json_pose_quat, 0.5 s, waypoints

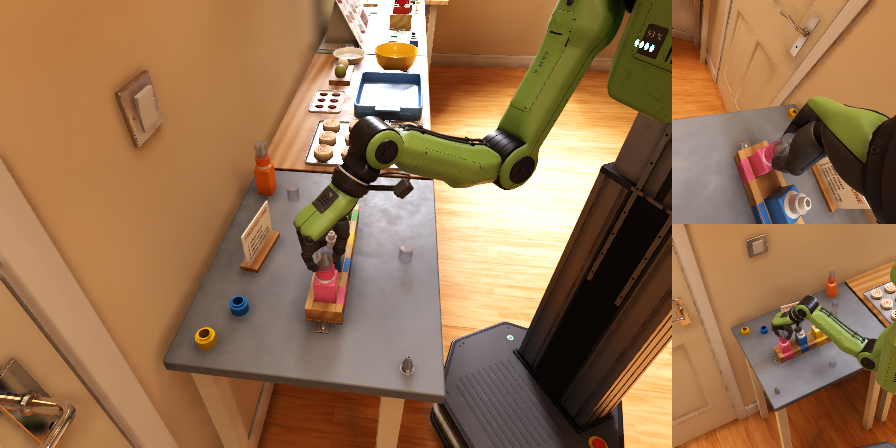R 582 -101 123, 2 0 -100, 99 17 2, 15, tips 15 25 124, 15 63 125, 7 46 61, -10 43 55. Base. Camera 738 396 657, -26 -71 -65, -93 36 -2
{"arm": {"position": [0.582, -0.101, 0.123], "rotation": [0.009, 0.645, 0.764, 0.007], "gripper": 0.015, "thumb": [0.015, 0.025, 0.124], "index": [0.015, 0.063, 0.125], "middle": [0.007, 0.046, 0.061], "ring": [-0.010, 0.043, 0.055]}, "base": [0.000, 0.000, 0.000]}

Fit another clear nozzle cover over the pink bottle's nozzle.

{"arm": {"position": [0.581, -0.100, 0.122], "rotation": [0.001, 0.644, 0.765, 0.000], "gripper": 0.019, "thumb": [0.015, 0.021, 0.124], "index": [0.015, 0.066, 0.126], "middle": [0.007, 0.046, 0.062], "ring": [-0.010, 0.042, 0.056]}}
